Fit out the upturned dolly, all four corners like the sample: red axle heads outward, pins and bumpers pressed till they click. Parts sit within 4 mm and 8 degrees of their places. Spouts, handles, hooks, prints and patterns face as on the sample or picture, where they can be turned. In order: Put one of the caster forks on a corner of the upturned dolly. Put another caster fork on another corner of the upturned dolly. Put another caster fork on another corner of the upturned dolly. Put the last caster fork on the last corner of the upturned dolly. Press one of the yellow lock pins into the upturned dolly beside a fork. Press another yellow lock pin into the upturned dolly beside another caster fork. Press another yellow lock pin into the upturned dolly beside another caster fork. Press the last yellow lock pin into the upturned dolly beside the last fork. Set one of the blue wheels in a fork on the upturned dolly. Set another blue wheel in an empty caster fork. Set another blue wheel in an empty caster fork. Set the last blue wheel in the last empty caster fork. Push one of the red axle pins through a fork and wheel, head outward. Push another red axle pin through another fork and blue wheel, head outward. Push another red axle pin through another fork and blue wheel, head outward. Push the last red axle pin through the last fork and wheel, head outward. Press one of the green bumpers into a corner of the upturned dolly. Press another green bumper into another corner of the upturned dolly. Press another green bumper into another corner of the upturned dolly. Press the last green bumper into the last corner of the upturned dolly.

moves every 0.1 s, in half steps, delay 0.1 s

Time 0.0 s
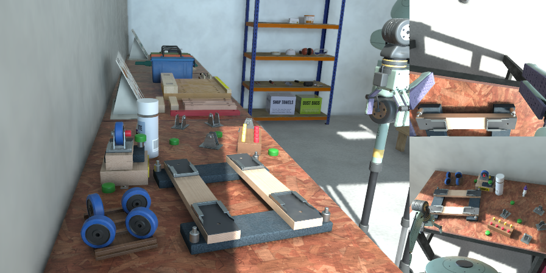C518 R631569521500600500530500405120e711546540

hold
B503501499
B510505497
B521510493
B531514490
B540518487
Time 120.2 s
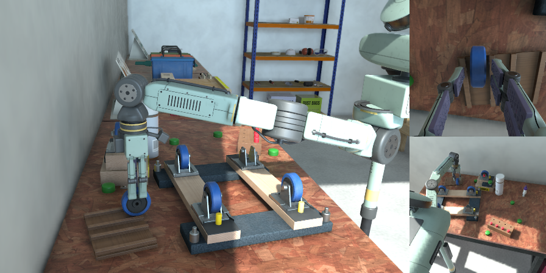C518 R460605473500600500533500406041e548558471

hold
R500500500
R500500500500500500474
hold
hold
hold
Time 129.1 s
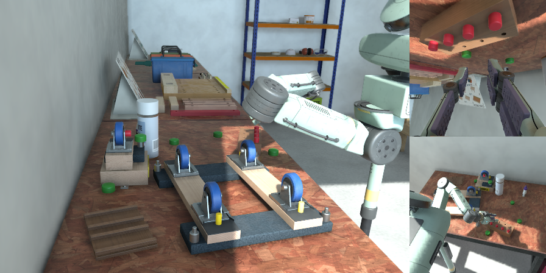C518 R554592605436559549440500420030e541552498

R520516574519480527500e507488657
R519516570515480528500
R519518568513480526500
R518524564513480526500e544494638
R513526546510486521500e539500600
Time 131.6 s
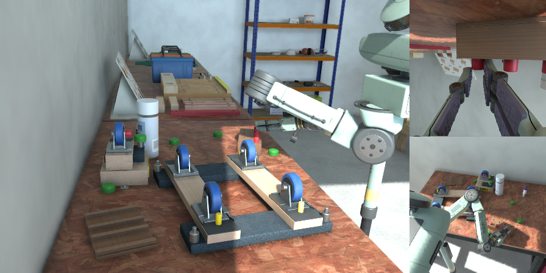C518 R560607630411524538461500408017e549555558

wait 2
R500480500
R500460500
R502446500e505466483
R500440500e507462480
R500446500e505470481
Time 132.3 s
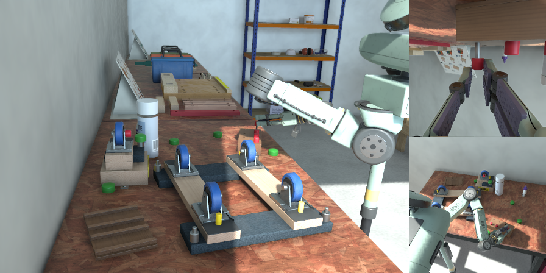C518 R560600630411524538461500408017e549551555

R500458500e506478487
R498476500
hold
hold
hold
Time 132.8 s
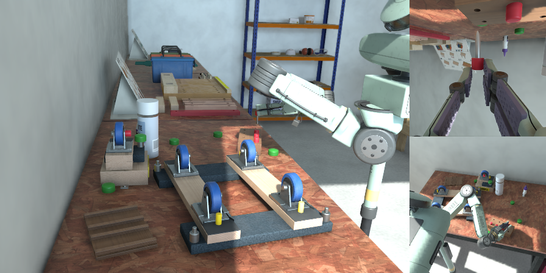C518 R560591630411524538461500408017e550546552

R502500500
hold
R502500500
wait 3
B504498500
B513491500
R498502502 B525481500
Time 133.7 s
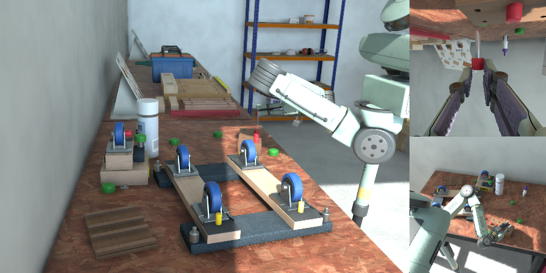C518 R560591630411524538461500408017e549546552

B536473500
B542469500
B543468500
B539471500
B532476499
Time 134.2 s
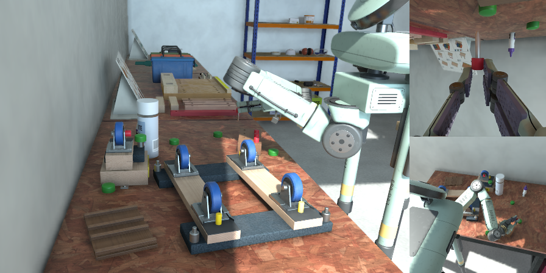C518 R539591641411524538461500408017e529546564

B520485499
hold
hold
hold
hold
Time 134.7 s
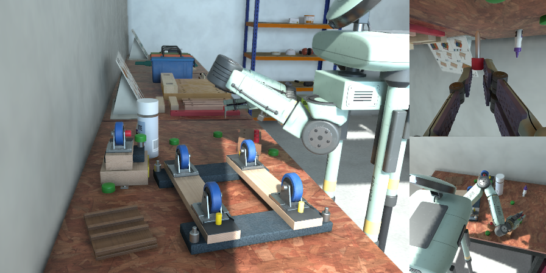C518 R529591647411524538461500408017e519546570

hold
hold
R499498496
R491490483497498494500
R481480465494494489500
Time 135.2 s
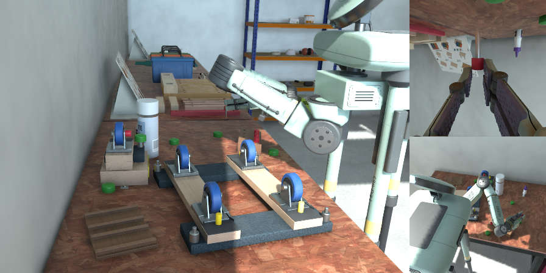C518 R529591647411525538461500408017e518546567

R468476437492490481500e473490424
R456478417491486473500e469496400
R450482408490484469500e469506388
R449486404490484469500e472516385
R449488402490484469500e479524386
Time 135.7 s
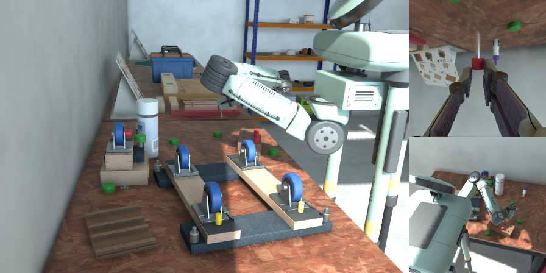C518 R520585629415545527470501405017e512545547

R449490402490484467500e494510381
R449492402492484467500e510500378
R451492401494484467500e515510383
R451494403494484467500e526502387
R449494402494484467500e529508397
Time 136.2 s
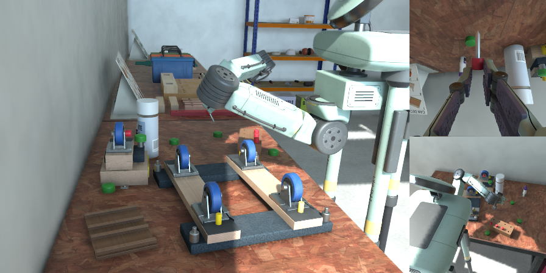C518 R507582602430570512483501401017e511549514

R451492403496484468500e528520411
R451494401498484466500e541506413
R452494405498484468500e539504426
R451492403498484468500e541500435
R452494405498484468500e541494446
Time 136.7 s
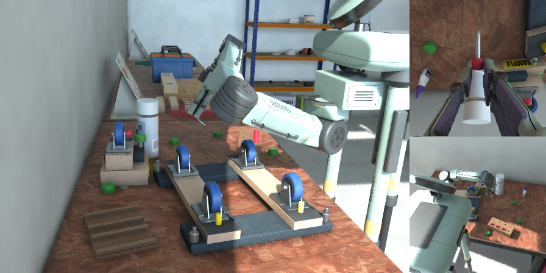C518 R493580575455589502498501400017e520551487

R451492401500484467500e532504455
R451494403502484467500e530500464
R452496405502484467500e529488472
R451496403502484467500e517496483
R454498405504486469500e512494490
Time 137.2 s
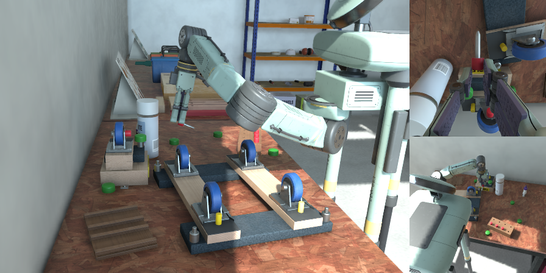C518 R480579548486599499513501401017e530551476

R452500405504486469500e508488499
R452502405504484469500e498490509
R457518414507486472500e494496509
R462538426506488477500e489508508
R477564455501494486500e489528496
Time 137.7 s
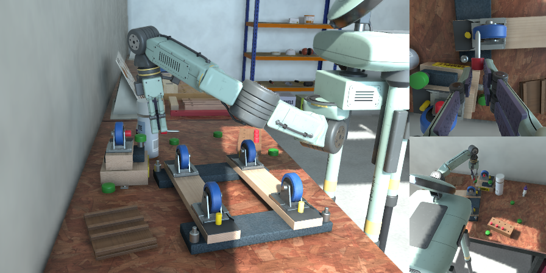C518 R467580522517598506527501404017e530550476

R492584487499498496500e497538482
R498576502e505522483
R500554502e508502490
R500526500e504496497
Re500498500
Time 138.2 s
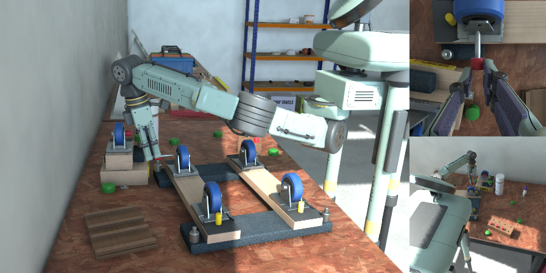C518 R464598517523597507530500405017e530555473

hold
hold
R509500502
R517500505
R519498505
R517498505
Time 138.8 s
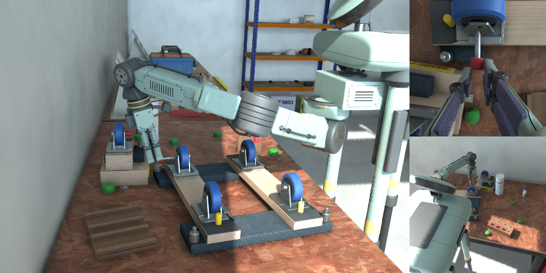C518 R466599517522597507530500405017e531555472

R517500505
R522502506
R526500507
R526498509
R524500510e513492492
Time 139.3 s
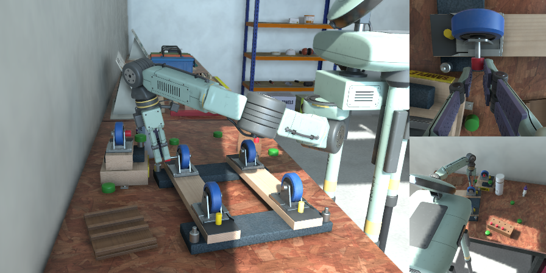C518 R471598518522597507530500405017e535554469

R520502507
R517502505
R515502505
R511502504
hold
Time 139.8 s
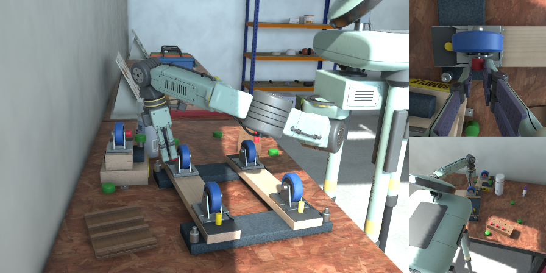C518 R476598520522597507530500405017e537553467

R504502501
hold
hold
R502500502
R498500500501500496510
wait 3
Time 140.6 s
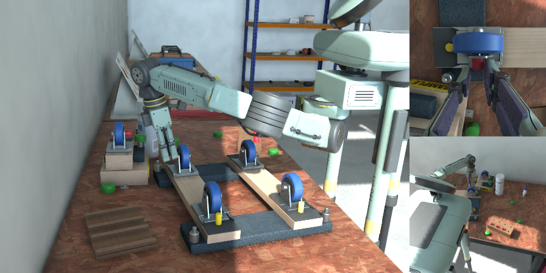C518 R476598520523597508530500405024e537553467

hold
hold
R496480499
R494458499500502500503
R504440509500502498500e499468518
R521436523501500496500
